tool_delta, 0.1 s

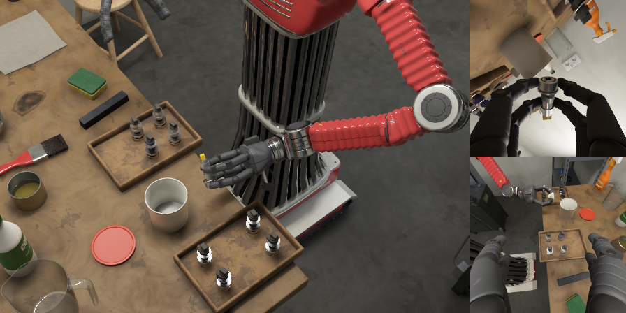R -223 898 1035, 40 68 -62, -84 0 -55, 126, tips 18 -74 147, 18 74 147, -18 74 147, -18 -74 147. L -45 1073 725, -91 5 -42, 28 -67 -69, 24, tips 19 20 146, 18 -20 146, -18 -14 146, -18 14 145. Camera 1200, 1 81 59, 100 -1 0

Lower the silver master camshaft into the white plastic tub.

R500500500 L498476500478506460485t500487495i500518493m500514494r500489496
